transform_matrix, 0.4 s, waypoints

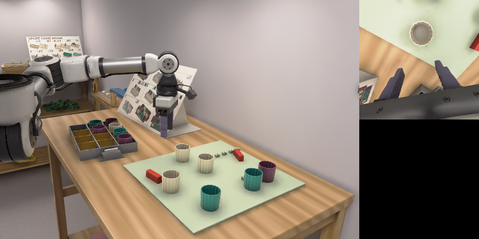R 716 172 103, 0 0 -100, -72 -69 0, 62. Base. Camera 218 -647 467, 53 79 -32, 84 -55 3
matrix: 0.695 -0.719 -0.002 0.716 -0.719 -0.695 0.002 0.172 -0.003 0.000 -1.000 0.103; gripper: 0.062
base: 0.000 0.000 0.000

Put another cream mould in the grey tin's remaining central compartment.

matrix: 0.712 -0.702 0.001 0.743 -0.702 -0.712 -0.002 0.121 0.002 0.000 -1.000 0.082
